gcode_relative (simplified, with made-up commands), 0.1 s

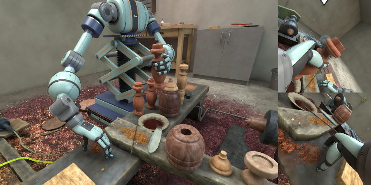R 391 -601 303, 4 -5 -100, 89 46 1, 88, tips 14 -5 124, 21 98 125, 4 98 125, -12 99 122. L 475 -321 605, -13 -97 -19, -99 13 2, 9, tips 17 -35 125, 21 -61 125, 5 -56 120, -15 -75 123. Camera 796 -819 722, -58 72 -38, 78 62 -3

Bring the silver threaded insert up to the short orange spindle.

T1 G91 G1 X-4.5 Y-4.7 Z0.1 A-0.5 B-0.4 C0.2 S87.0
T2 G91 G1 X0.0 Y0.0 Z0.0 A0.0 B0.0 C0.0 S0.6
